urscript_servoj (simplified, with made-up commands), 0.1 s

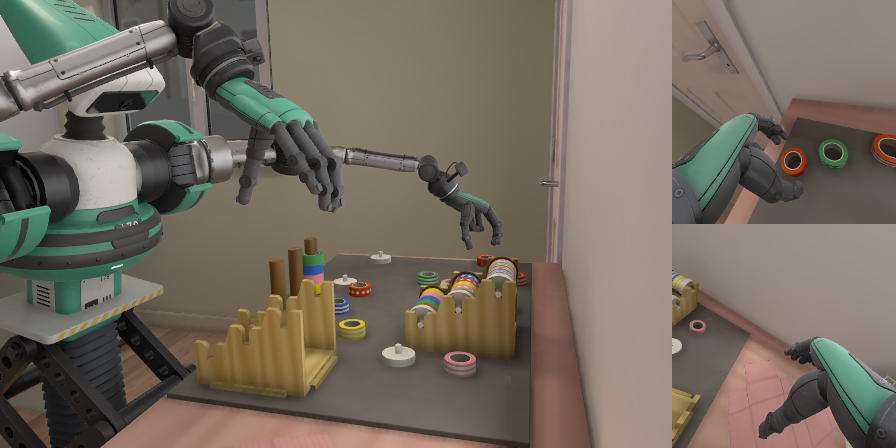R joints 121 50 -83 99 -100 87 -131, 553 -184 1158, 0 0 -100, 100 0 0, 96, tips 15 -12 123, 21 106 124, 4 106 125, -13 107 122, -28 104 102. L joints 106 65 -113 48 94 -40 43, 625 637 918, 24 -19 -95, -64 -77 0, 64, tips 15 -7 124, 24 -86 125, 7 -86 125, -10 -40 66, -21 -39 59. Torso joints 226. Base. Camera 878 -763 1260, -41 89 -20, 91 41 -4
right: servoj([2.1144, 0.8678, -1.4568, 1.7210, -1.7395, 1.5202, -2.2933])
right: rq_move(0)
right: set_thumb([0.015, -0.012, 0.123])
right: set_index([0.021, 0.106, 0.124])
right: set_middle([0.004, 0.106, 0.125])
right: set_ring([-0.013, 0.107, 0.122])
right: set_little([-0.028, 0.104, 0.102])
left: servoj([1.8450, 1.1260, -1.9805, 0.8344, 1.6435, -0.6964, 0.7447])
left: rq_move(86)
left: set_thumb([0.015, -0.007, 0.124])
left: set_index([0.024, -0.086, 0.125])
left: set_middle([0.007, -0.086, 0.125])
left: set_ring([-0.010, -0.040, 0.066])
left: set_little([-0.021, -0.039, 0.059])
set_torso([0.226])
set_base([0.000, 0.000, 0.0000])

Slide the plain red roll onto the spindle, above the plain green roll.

right: servoj([2.1157, 0.8688, -1.4555, 1.7225, -1.7380, 1.5216, -2.2930])
left: servoj([1.7946, 1.0702, -1.9707, 0.7378, 1.6718, -0.6795, 0.7632])
left: rq_move(87)
left: set_thumb([0.015, -0.008, 0.124])
left: set_middle([0.006, -0.086, 0.125])
set_base([0.000, 0.000, -0.0001])
